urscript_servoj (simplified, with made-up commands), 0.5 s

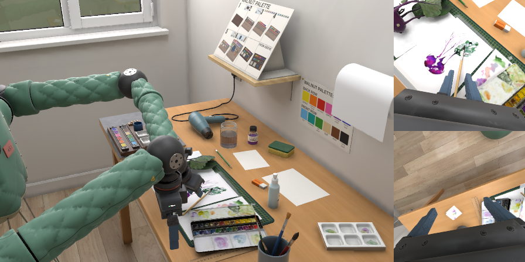R joints 95 85 -79 110 96 -105 26, 608 -608 190, 0 0 -100, 0 100 0, 110. L joints 98 -6 -102 83 72 -101 -50, 755 -263 52, 42 39 -82, 67 -74 -1, 26. Torso joints 458. Base. Camera 483 -1450 857, 21 88 -43, 97 -24 -2
right: servoj([1.6601, 1.4869, -1.3736, 1.9251, 1.6719, -1.8331, 0.4516])
right: rq_move(0)
left: servoj([1.7060, -0.1025, -1.7737, 1.4533, 1.2631, -1.7659, -0.8810])
left: rq_move(194)
set_torso([0.458])
set_base([0.000, 0.000, 0.0000])

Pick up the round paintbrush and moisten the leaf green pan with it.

left: servoj([1.6733, -0.1070, -1.7985, 1.4447, 1.2294, -1.7438, -0.8687])
set_base([0.000, 0.000, -0.0003])
